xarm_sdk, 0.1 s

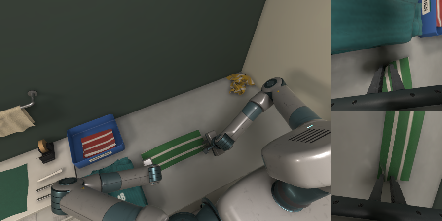R 484 -143 33, 46 0 -89, 89 0 46, 20. L 491 225 33, 46 0 -89, 89 -1 46, 20. Base. Camera 54 279 1119, 56 -23 -79, -42 -91 -4
right.set_servo_cartesian([483.9, -142.8, 32.8, 152.9, 0.0, 89.7])
right.set_gripper_position(132)
left.set_servo_cartesian([490.7, 224.9, 33.0, 152.6, -0.1, 89.6])
left.set_gripper_position(132)
base.move(0.0, 0.0, 0.0)

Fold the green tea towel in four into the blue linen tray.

right.set_servo_cartesian([481.9, -142.5, 32.9, 152.9, 0.0, 89.8])
right.set_gripper_position(199)
left.set_servo_cartesian([488.7, 225.2, 33.0, 152.7, -0.1, 89.6])
left.set_gripper_position(199)
